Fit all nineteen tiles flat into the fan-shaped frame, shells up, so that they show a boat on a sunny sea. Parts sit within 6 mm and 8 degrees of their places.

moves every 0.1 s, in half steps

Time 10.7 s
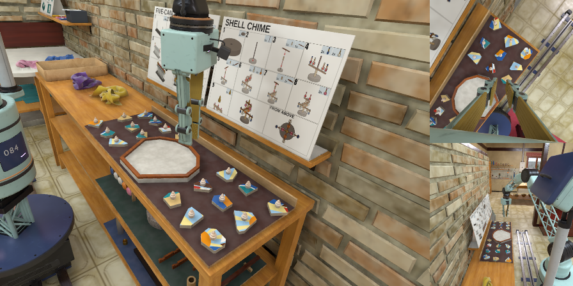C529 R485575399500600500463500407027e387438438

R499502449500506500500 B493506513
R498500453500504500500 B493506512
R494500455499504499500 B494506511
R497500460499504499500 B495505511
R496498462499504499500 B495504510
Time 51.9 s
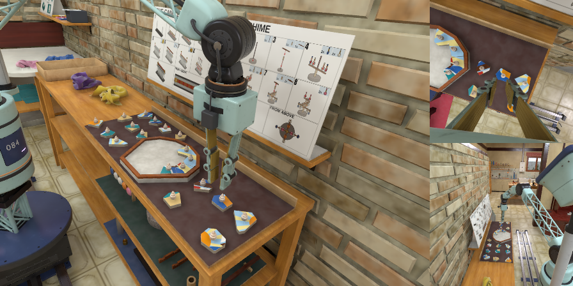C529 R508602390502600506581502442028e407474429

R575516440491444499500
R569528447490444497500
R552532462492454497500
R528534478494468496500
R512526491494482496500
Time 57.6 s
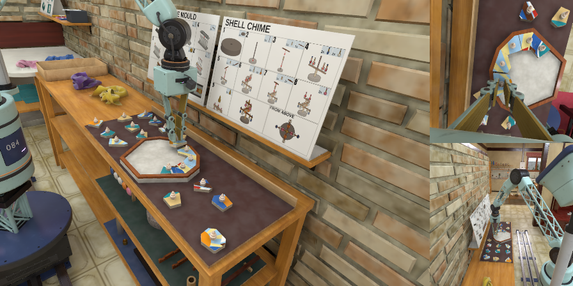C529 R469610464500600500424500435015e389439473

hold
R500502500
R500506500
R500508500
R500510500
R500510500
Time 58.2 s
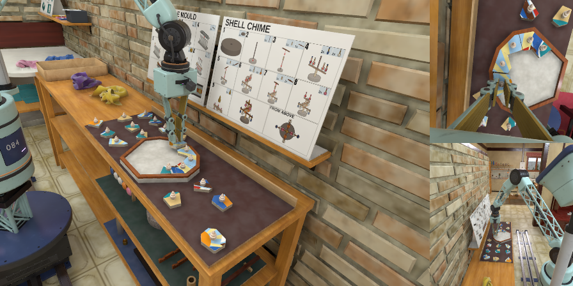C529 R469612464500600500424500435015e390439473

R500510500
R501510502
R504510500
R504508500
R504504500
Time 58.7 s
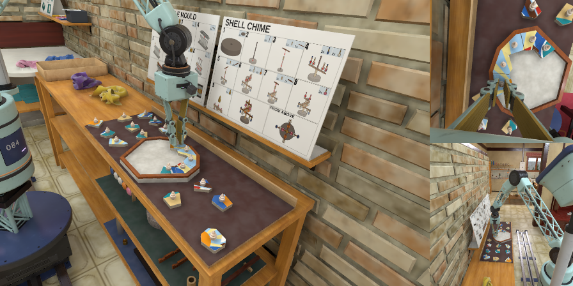C529 R469614464500600500424500435015e392441473

R504502500
hold
hold
R500500500499500498512
hold
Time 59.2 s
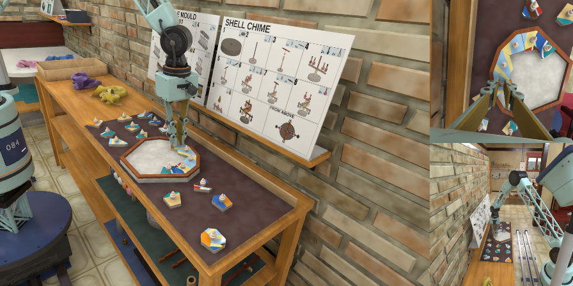C529 R470615464500600500424500435015e392441473

hold
hold
R500496500
R500480500
R499462503
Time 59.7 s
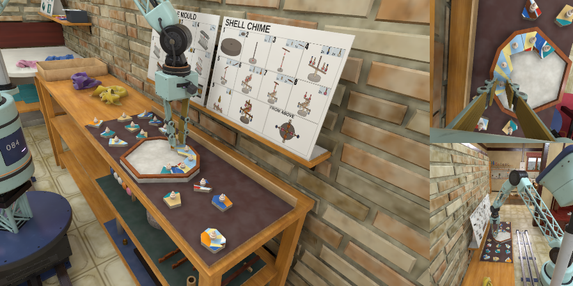C529 R470613464501600500424500435028e391440473

R491450510
R483452522501498502500
R471466535500492500500
R468482545499478498500
R467492552497450497500
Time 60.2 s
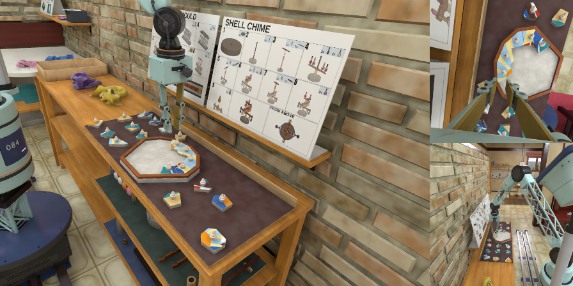C529 R465603470502600500427501432028e382432478

R471496552494428496500
R473500552496420495500
R476500548497420493500
R478500543500424494500
R481498538502432493500
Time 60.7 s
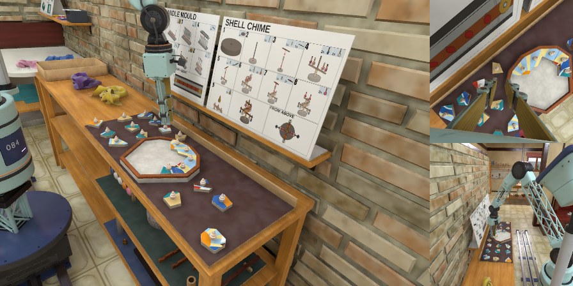C529 R457602485510600499495499400028e375426486

R484500536502436495500
R484500541504440494500
R485504545504442494500
R485510549503456497500
R486518553504478499500
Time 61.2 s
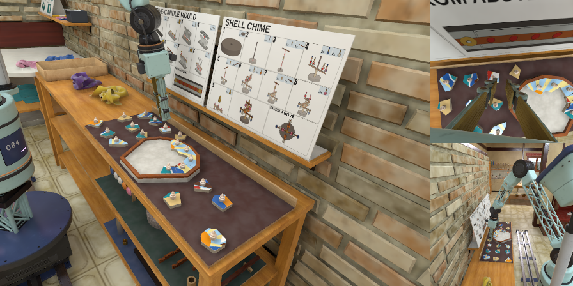C529 R453603497514599506547499412028e372424489

R494524543
R495524526503500501500
R498522512
R500514504
hold
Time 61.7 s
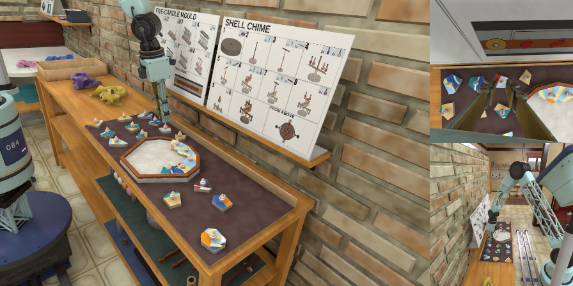C529 R452609504514599507550500413028e376427493

hold
R500510500
R500522500
R500530500
R500528500
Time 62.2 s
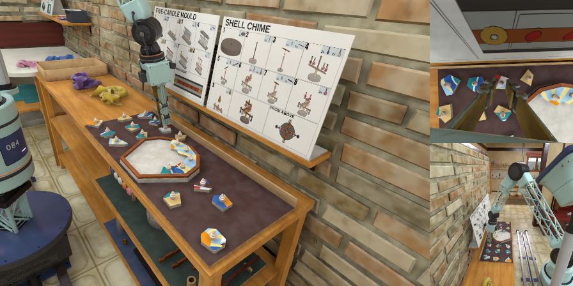C529 R451612504514599508550500413028e379429493

R500524500
R500520500
R500514500
R500508500
R500502500
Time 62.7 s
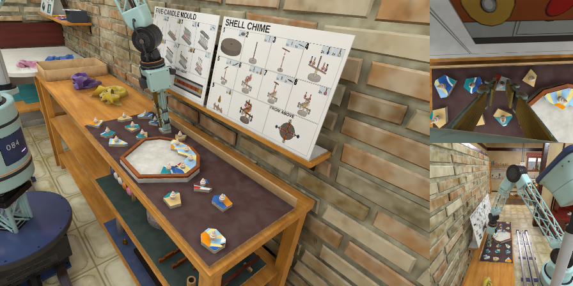C529 R451618504514599508550500413028e382432493

hold
hold
hold
R500500500500500500472
hold
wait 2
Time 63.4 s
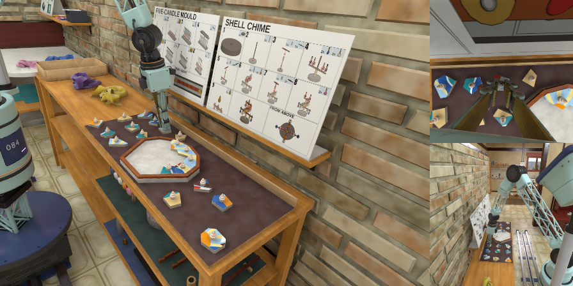C529 R452618504514599508550500413016e382432493

hold
hold
R500490500
R500474500
R501454497500502500500
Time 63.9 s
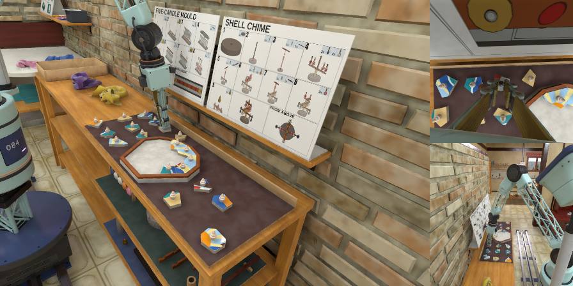C529 R452615504514599508550500413015e380430493

R503442490500504500500
R506440478501516502500
R512450465501532502500
R515466457499546503500
R515480455498554501500
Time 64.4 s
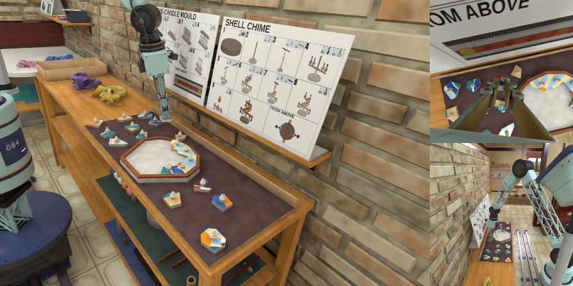C529 R454602497515599506529501404015e371423489

R518490458497560499500
R514496460497562499500
R513500463497560499500
R513500463497560499500
R515500462498562501500
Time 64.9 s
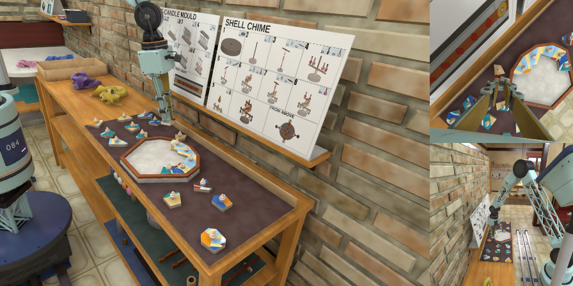C529 R458600486515599497472501404015e372424487

R516500459498564501500
R516502459498566501500
R518500458497570499500
R518500454496574500500
R519500451496576500500
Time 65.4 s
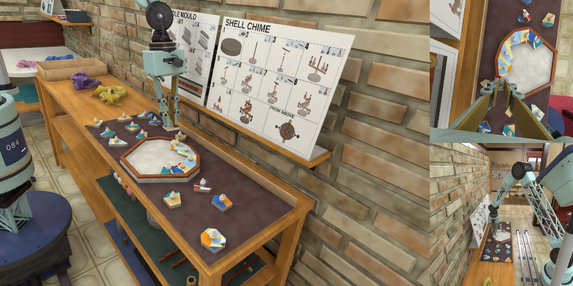C529 R462600476510599489423501436015e377428485

R521502449498582501500
R521502444498586501500
R524500441497588499500
R525502438497588499500
R523502439497574499500
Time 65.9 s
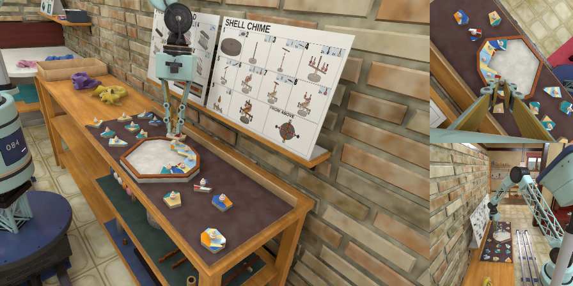C529 R468600460498599485401500512015e386435477

R522508437497558499500
R520518443497538499500
R519532450499520498500
R513534467
R505532485497502497500
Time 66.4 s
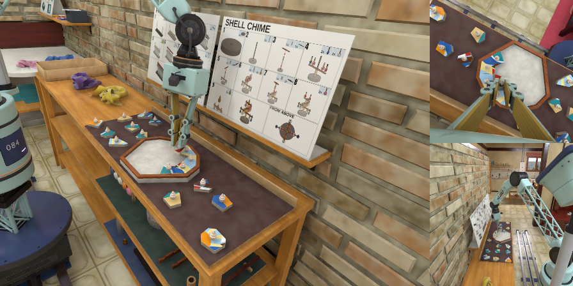C529 R473605445491599488414498551015e394444468

R501522497497500497500
R500514500
hold
hold
R500500500
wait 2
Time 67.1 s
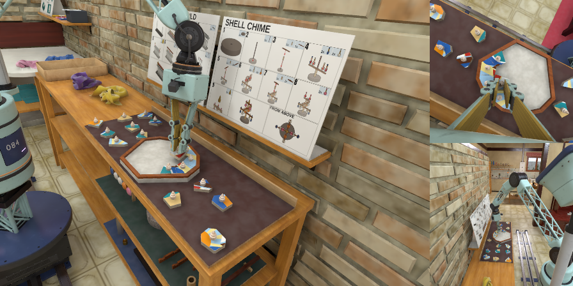C529 R474610444492599486414500551015e395445468

R500504500
R500508500
R500510500
R500510500
R500510500
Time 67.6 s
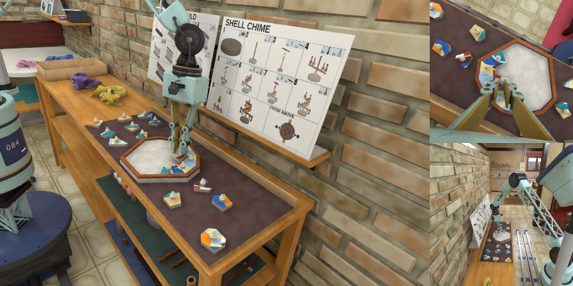C529 R474612444492599486414500551015e396446468

R500510500
R503508501
R507508502
R507506502
R504506500
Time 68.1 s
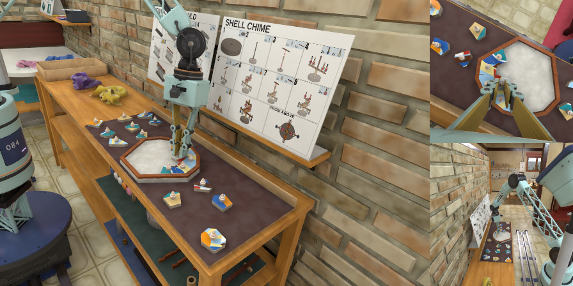C529 R475614444492599486414500551015e398448468

hold
hold
R500500500500500500500
hold
hold
hold
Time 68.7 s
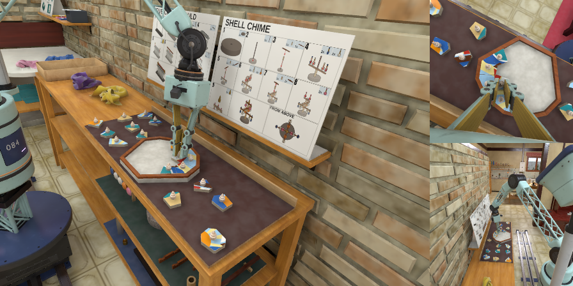C529 R475614444492599486414500551015e398448468

R500500500500500500512
hold
hold
hold
hold
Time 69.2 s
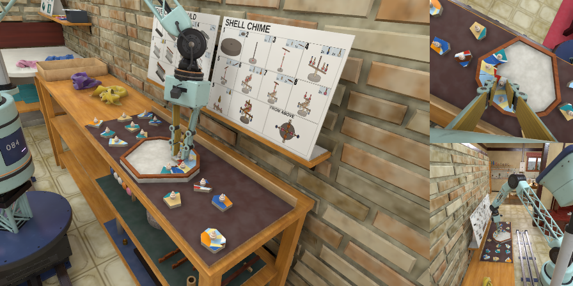C529 R475614444492599486414500551028e398448468

R501488502
R501472502
R504458494502502499500
R512452482
R528458457504508499500
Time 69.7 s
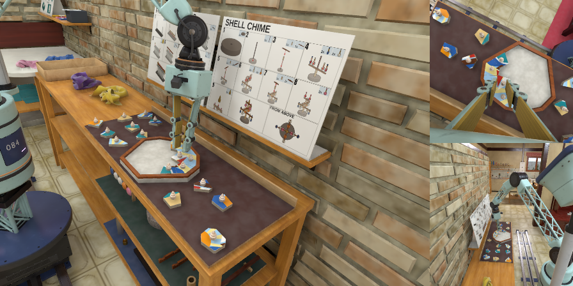C529 R477604441493599487415501552028e395445467

R546474430507516497500
R558492408509520494500
R565500399510522492500
R559512405510522492500
R549526418509522490500
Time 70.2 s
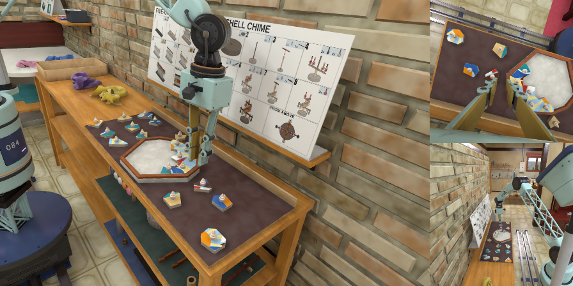C529 R492604417495600497426498568028e400455450

R533532448504518490500
R515530473503514490500
R505522491501510491500
R500516496
hold
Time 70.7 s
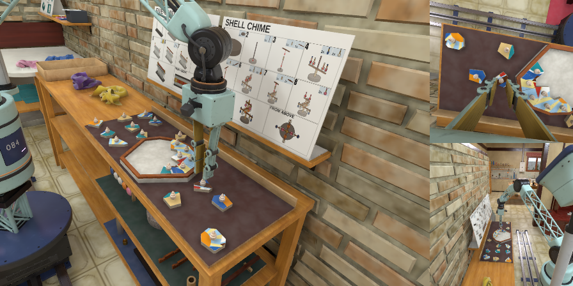C529 R496609412500600501433500575028e402460443

hold
hold
R500512500
R500524500
R500530500
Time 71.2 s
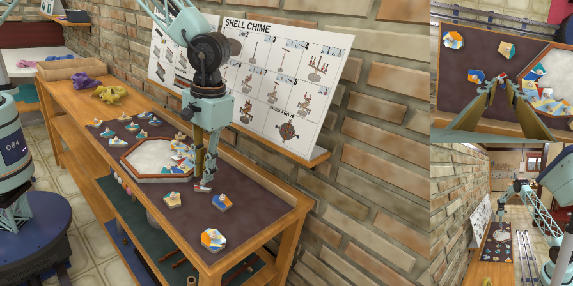C529 R496613412500600500433500574028e403461443

R500528500
R500524500500500500500
R500520500
R500514500
R500508500
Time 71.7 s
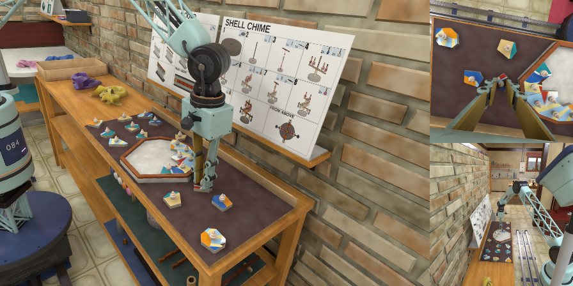C529 R496619412500600500433500574028e405465442

R500504500
hold
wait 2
R500500500500500500473
hold
hold
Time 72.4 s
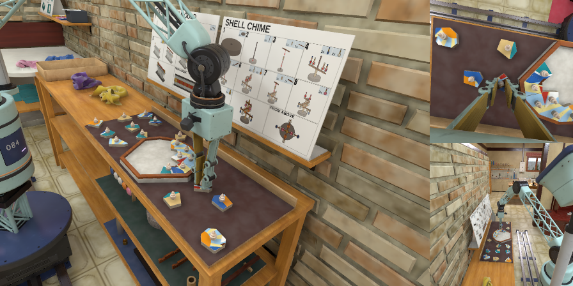C529 R496619412500600500433500574017e405465442

hold
hold
hold
R500490500
R500472500
